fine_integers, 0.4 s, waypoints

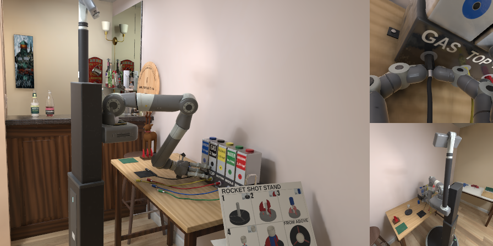R 566 -132 43, 87 -36 -35, -16 -86 49, 8, tips 0 -19 158, 30 94 177, 0 13 161, -30 94 176. Base. Camera -533 -1445 622, 58 80 -15, 81 -58 5
56557,-13211,4321,22172,1781,13818,793,0,-1866,15801,3034,9374,17679,0,1257,16071,-3034,9399,17620,0,0,0

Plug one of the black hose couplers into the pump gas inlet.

56233,-12977,4721,22159,1787,13892,1233,0,-2198,15834,3034,9346,17679,0,1523,16114,-3034,9354,17696,4,0,-2
